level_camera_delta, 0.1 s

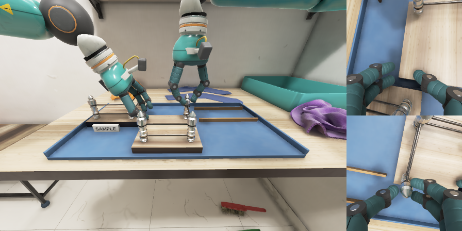R 42 108 316, -1 100 1, -96 0 -27, 17, tips 0 -17 145, 12 17 146, -12 17 146. L -85 151 322, 43 87 26, 9 25 -97, 28, tips 0 23 145, 12 -22 147, -12 -22 147. Base. Head -1 28. Camera 202, 0 46 89, 100 0 0

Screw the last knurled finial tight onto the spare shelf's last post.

R498501501499446499503t500498500i500501500m500502500 L500504500500500500504t500504502i500500500m500499500 B500500500 E500499
